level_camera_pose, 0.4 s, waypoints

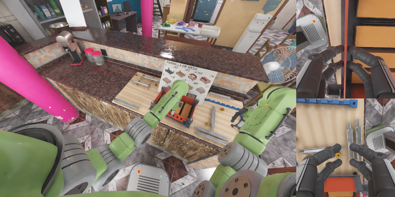R 521 551 246, 0 100 0, -49 0 -87, 16, tips 18 -16 147, 18 16 147, -18 16 147, -18 -16 147. L 164 628 379, -2 100 0, 50 0 87, 2, tips 18 9 146, 18 -9 147, -18 -9 146, -18 9 146. Base. Camera 1663, 0 78 63, 100 0 0
R630638312500600500451500413016t500500500i500500500m500500500r500500500 L541657345498600500550500587002t500500500i500500500m500500500r500500500 B500500500

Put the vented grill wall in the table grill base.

R630638312500600500450500413016 L541657345497600501550500587017t500507500i500493500m500494501r500507500
